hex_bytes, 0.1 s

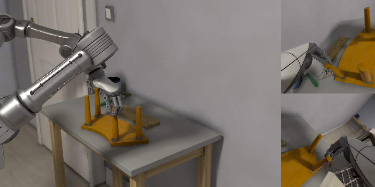R -120 597 1467, 0 100 0, 82 0 -58, 16, tips 16 37 134, 25 70 135, 6 68 135, -11 64 132. L -218 598 1721, 0 100 0, -97 0 -23, 16, tips 16 -36 134, 25 -67 136, 7 -68 135, -11 -61 132. Base. Camera 745, -1 34 94, 100 2 0

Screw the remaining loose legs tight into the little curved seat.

8087F98087FE80263CD837FA7EB8028038168018008167FE8008138007FD8008077F180863CD6E7FB8157FD8047EC8038007EA8028007ED800800800800
